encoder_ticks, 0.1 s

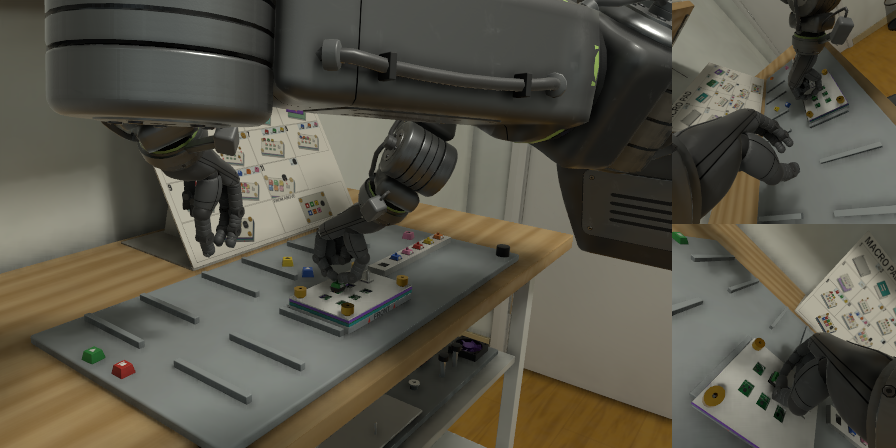R joints 103 0 -122 115 53 -74 128, 409 67 45, 0 2 -100, 100 0 0, 0, tips 15 32 90, 16 44 92, 5 36 55, -8 33 49, -17 32 46. L joints 115 72 -122 114 118 -50 -43, 446 241 139, 0 0 -100, -33 95 0, 21, tips 13 -23 104, 20 -56 106, 5 -57 105, -9 -34 55, -18 -33 50. Torso joints 670. Base. Camera -41 673 361, 58 -76 -30, -79 -61 3
3223,2047,665,3360,2652,1203,3507,0,15,32,90,16,44,92,5,36,55,-8,33,49,-17,32,46,3359,2869,661,3344,3393,1481,1563,21,13,-23,104,20,-56,106,5,-57,105,-9,-34,55,-18,-33,50,670,0,0,2048

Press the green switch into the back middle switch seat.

3218,2046,661,3357,2645,1205,3508,0,15,38,88,17,39,89,5,36,55,-8,33,49,-18,33,46,3359,2869,661,3344,3392,1481,1563,22,13,-22,104,20,-56,106,5,-57,105,-9,-34,55,-17,-33,49,670,0,0,2048
